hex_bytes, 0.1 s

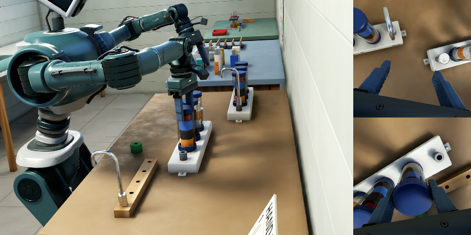R -6 433 1399, 1 100 0, -47 0 -88, 55. L 61 352 1788, 33 91 -25, -59 0 -81, 73. Base. Camera 588, -2 30 95, 100 8 0

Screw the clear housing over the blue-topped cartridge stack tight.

8028048017FB800AB0911800800800800800800551800800800
